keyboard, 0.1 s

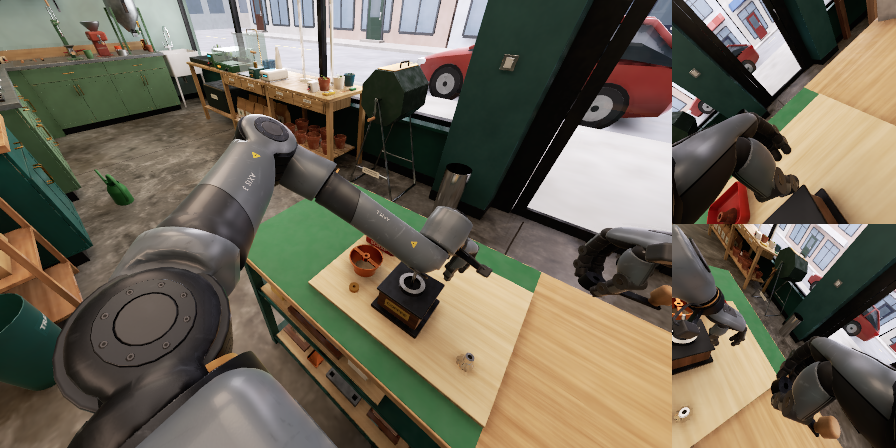R 415 332 241, 1 100 -1, 26 0 97, 17, tips 18 31 122, 25 66 123, 6 63 122, -14 43 57. L 298 505 397, 1 100 1, -78 1 -63, 31, tips 17 -23 124, 26 -70 125, 6 -71 125, -13 -40 66. Camera 1469, 0 66 75, 100 0 0

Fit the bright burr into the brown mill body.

R> x15 L> d1 f2 s23 e2 x1
